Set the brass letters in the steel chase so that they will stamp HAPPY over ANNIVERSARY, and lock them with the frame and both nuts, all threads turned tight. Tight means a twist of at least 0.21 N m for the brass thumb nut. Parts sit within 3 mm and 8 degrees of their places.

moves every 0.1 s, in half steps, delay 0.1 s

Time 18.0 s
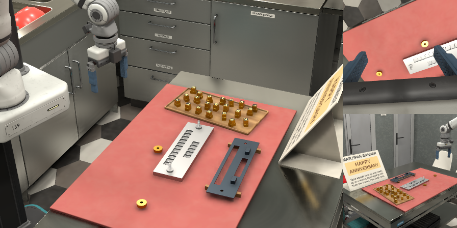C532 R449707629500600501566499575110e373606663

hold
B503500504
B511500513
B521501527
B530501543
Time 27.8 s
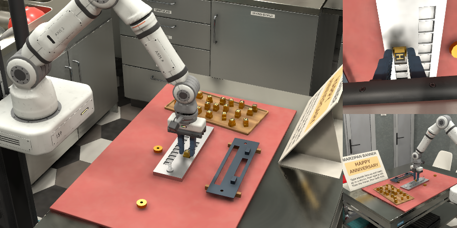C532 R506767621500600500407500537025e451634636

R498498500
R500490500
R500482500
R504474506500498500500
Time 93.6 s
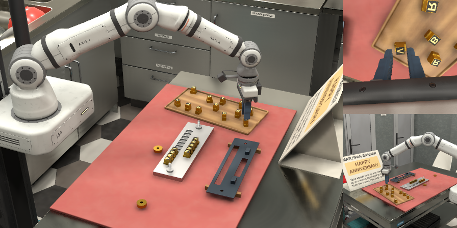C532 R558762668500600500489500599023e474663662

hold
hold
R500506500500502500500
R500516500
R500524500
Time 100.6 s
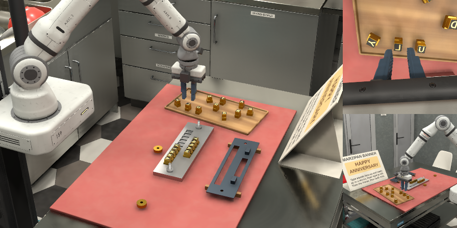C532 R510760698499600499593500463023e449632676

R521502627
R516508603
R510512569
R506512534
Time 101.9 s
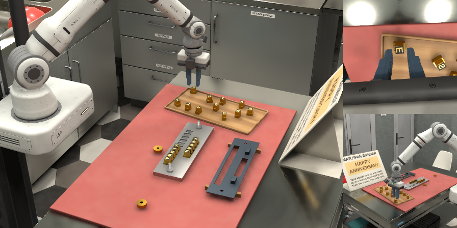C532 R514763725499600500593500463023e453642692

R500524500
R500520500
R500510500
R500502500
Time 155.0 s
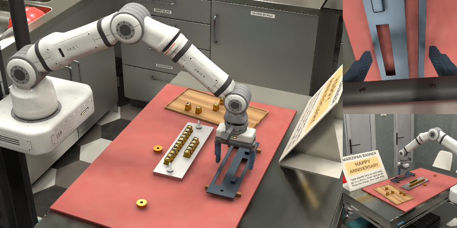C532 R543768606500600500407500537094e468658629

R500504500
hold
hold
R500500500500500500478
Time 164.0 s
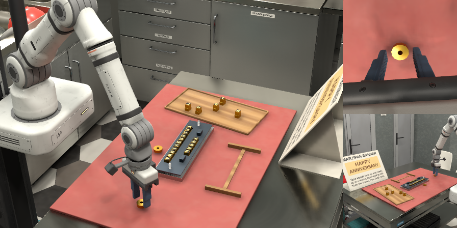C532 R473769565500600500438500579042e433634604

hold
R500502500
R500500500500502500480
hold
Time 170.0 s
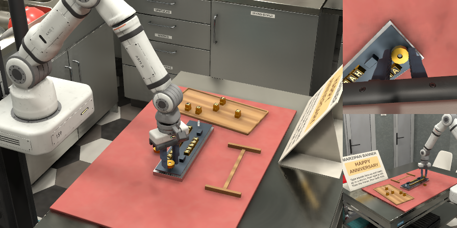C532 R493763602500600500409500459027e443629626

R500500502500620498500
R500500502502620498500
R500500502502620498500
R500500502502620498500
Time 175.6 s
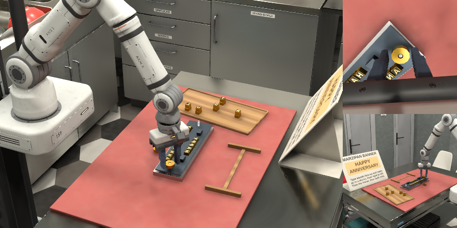C532 R493763602500600500415500447037e443629626

hold
R500500500
R500500500500502500500
R498498500500506500500
R498498500500508500486
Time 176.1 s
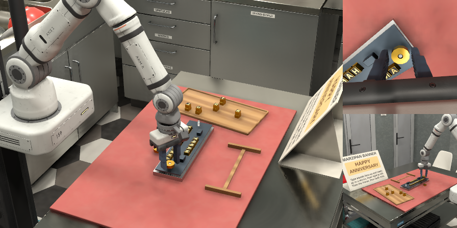C532 R493763602500600500418500443037e443629626

hold
hold
hold
R500500500500508500500
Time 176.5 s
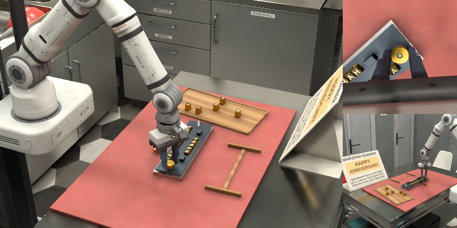C532 R493763602500600500416500446027e443629626

R500500500500546500493
R500500500500588500504
R500500500500610498500
R500500500500612498500
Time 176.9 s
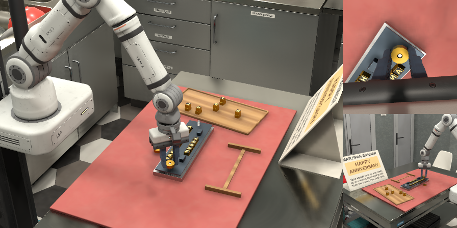C532 R493763602500600500403500475027e443629626

R500500500502614498500
R500500500502614498500
R502500500500614498500
R502500500500614498500
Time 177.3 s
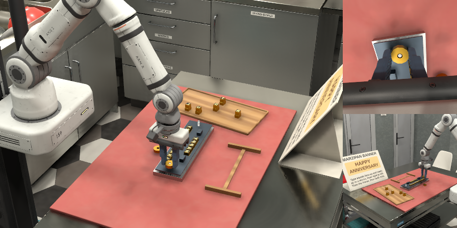C532 R493763602500600500416500554027e443629626

R502500500500614498500
R502500500500614498500
R502500500500614498500
R502500500500614498500
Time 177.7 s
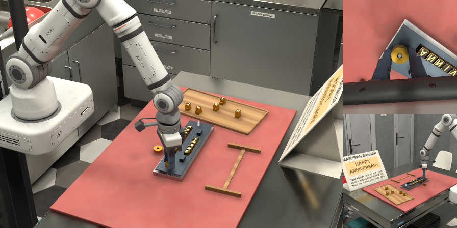C532 R493763602499600500492500600027e443629626

R502500500500614498500
R502500500500614496500
R502500500500614496500
R502500500500614498500
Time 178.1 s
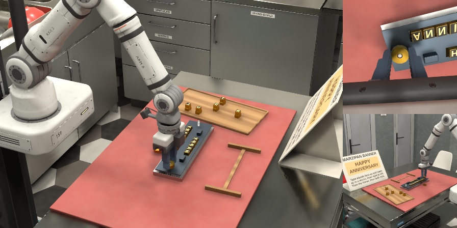C532 R493763602500600500560500580027e443629626

R502500500500614498500
R502500500500614498500
R500500500500616498500
R500500500500616498500
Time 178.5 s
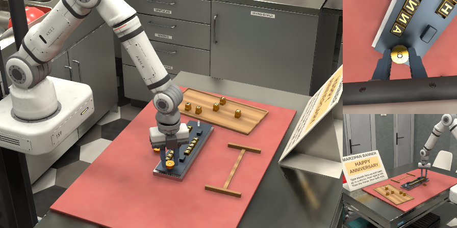C532 R493763602500600500599500510027e443629626

R500500500500614498500
R500500500500614498500
R500500500500614496500
R500500500500614496500
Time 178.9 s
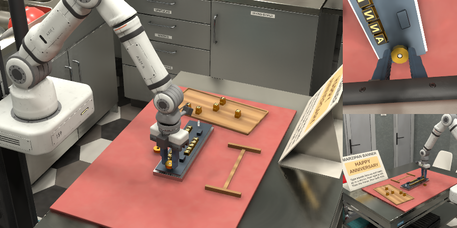C532 R493763602499600500575501434027e443629626

R500500500500614498500
R500500500500608500500
R500500500500584500500
R500500500500554498510
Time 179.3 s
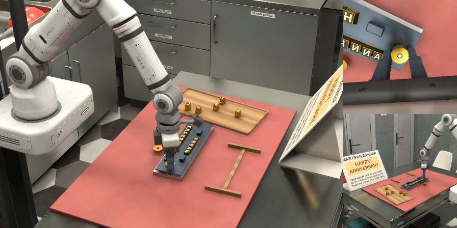C532 R493763602500600500496500400027e443629626

R500500500500526498500
hold
hold
R500500500500492500500
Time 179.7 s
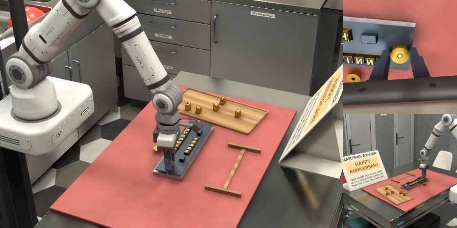C532 R493763602501600500478500402037e443629626

R500498500498454502500
R500498500498410502500
R500498500500386500500
R500500500500382500500
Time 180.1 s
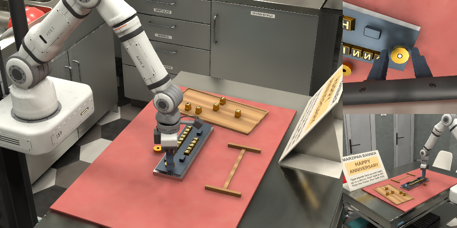C532 R493763602500600499511499401037e443629626

R500500500500382502500
R500500500500382502500
R500498500500382500500
R498498500500382500500
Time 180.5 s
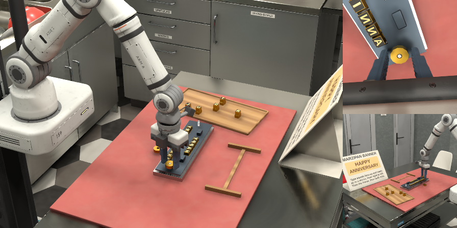C532 R493763602500600500582500443037e443629626

R498500500498384500500
R500500500498384502500
R500500500500382502500
R500500500500382502500
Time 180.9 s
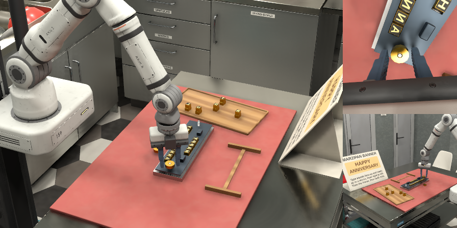C532 R493763602500600500597500523037e443629626

R500500500500382500500
R500500500500382500500
R500498500498382502500
R500500500498382502500
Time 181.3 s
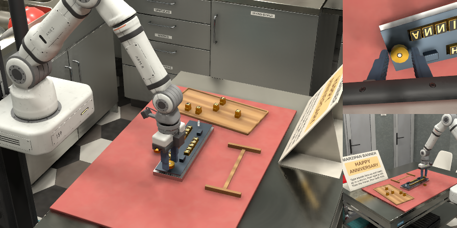C532 R493763602501600500546499589037e443629626

R500500500500382500500
R498500500500382500500
R498498500498382502500
R500498502498382502500
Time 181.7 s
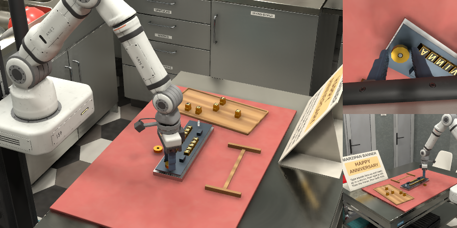C532 R493763602501600500454500589037e443629626

R502500500500384500500
R500500498500384500500
R498500500500382500500
R500500502498382502500
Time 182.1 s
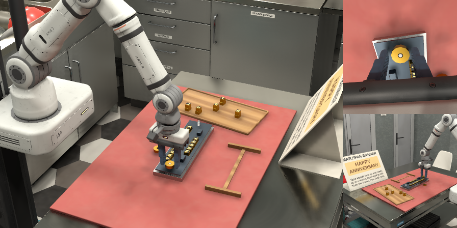C532 R493763602501600500406500535037e443629626

R500500500498382502500
R500500500500390500500
R500498500500430500500
R500498500500472500500
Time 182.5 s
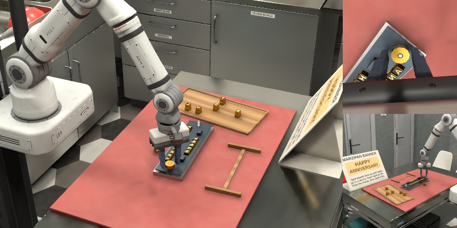C532 R493763602500600500411500454037e443629626

hold
hold
R498500500500506500500
R498500500500508500486
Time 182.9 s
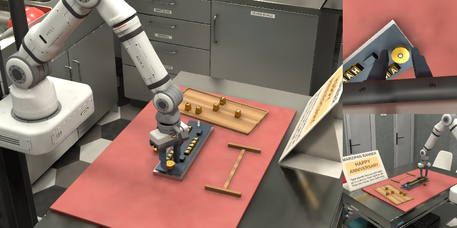C532 R493763602500600500418500443037e443629626

R500500500500506500500
hold
hold
hold
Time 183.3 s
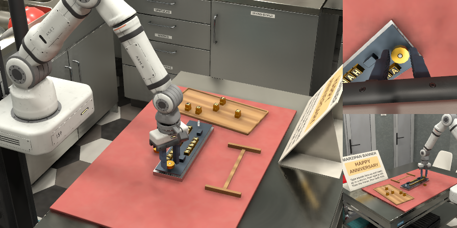C532 R493763602500600500416500446028e443629626

R500500500500500500493
R500500500500508500500
R500500500500546500500
R500500500500588498500
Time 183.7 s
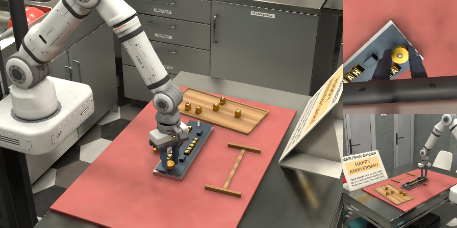C532 R493763602500600500413500451027e443629626

R500500500500608498500
R500500500500612498500
R500500500500614498500
R500500500500614498500
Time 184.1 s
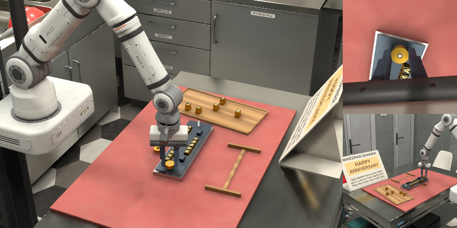C532 R493763602500600500401500515027e443629626

R502500500500614498500
R502500500500614498500
R502500500500614496500
R502500500500614496500
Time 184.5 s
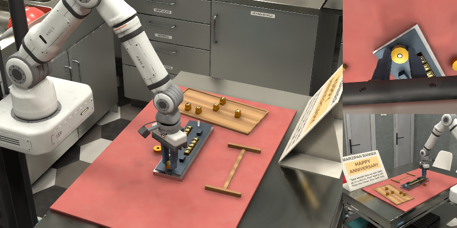C532 R493763602499600500444500583027e443630626

R502500500500616498500
R502500500500616498500
R502500500500614498500
R502500500500614498500
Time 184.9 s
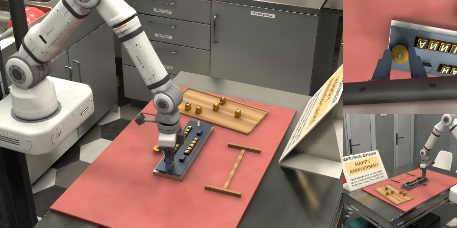C532 R493763602500600500524500597027e443629626

R502500500500614498500
R502500500500614498500
R502500498500614498500
R502500498500614496500
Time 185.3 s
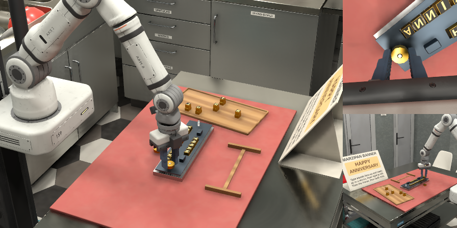C532 R493763602499600500587501549027e443630626

R500500498500614496500
R500500498500614498500
R500500498500614498500
R500500498500614498500
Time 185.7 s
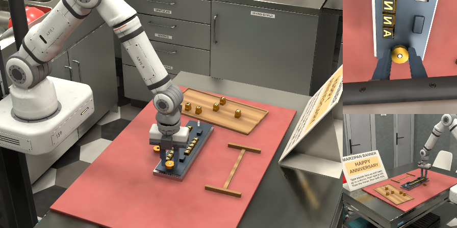C532 R493764602500600500595500469027e443630626

R500500498500614498500
R500500500498614498500
R500500500498614498500
R500500500500610498500
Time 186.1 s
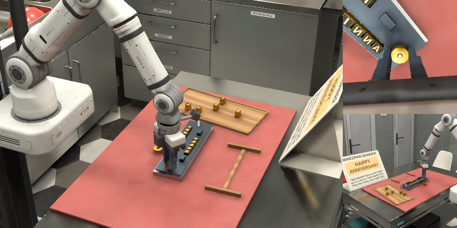C532 R493764602500600500532500405027e443630626

R500500500500584498500
R500500500500554498510
R500500500500526500500
hold
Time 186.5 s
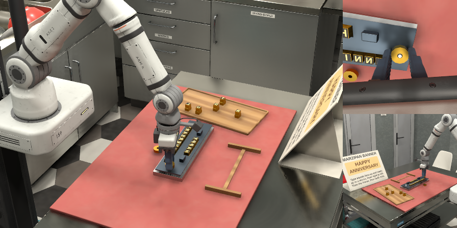C532 R493764602500600500482500402027e443629626

hold
R498500500500492498500
R498498500500454500500
R500498500498410500500
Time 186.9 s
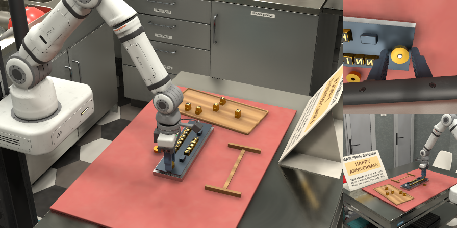C532 R493764602500600500480500402037e443629626

R502498500498386500500
R500500500500382502500
R500498500500382502500
R500500500500382500500
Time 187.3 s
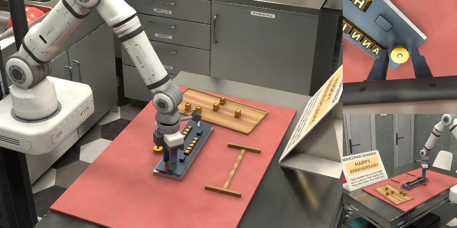C532 R493763602500600500559500420037e443629626

R500500500500382500500
R498500500500384502500
R500500500498384502500
R500500500498382500500
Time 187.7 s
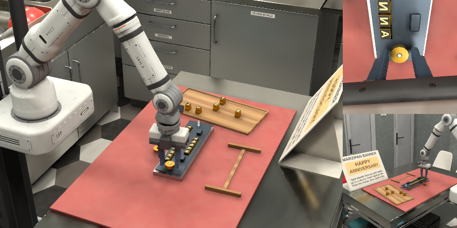C532 R493763602500600500598500481037e443629626

R500498500500382500500
R498498500500382502500
R500500500500382502500
R500500500500382502500
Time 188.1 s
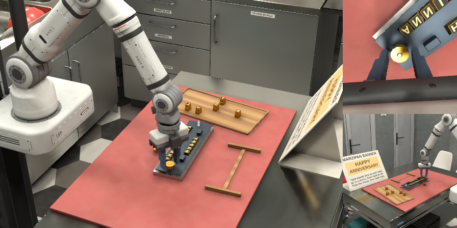C532 R493763602500600500572500569037e443629626

R500500500500382500500
R500500500498382500500
R500500500498382500500
R500498500500382502500
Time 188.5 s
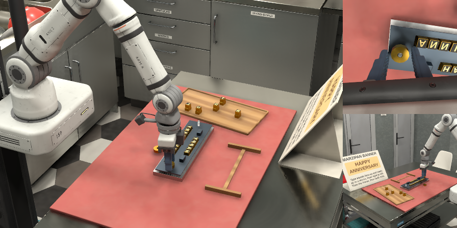C532 R493764602501600500506500600037e443629626

R500500500500384502500
R500500500498384500500
R498500502498382500500
R498498500500382502500
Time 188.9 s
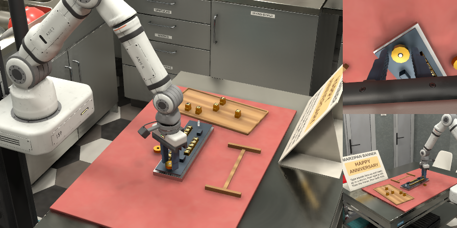C532 R493764602500600500429500571037e443629626

R500500500500382502500
R500500500500382500500
R500500500498382500500
R500498500498390500500
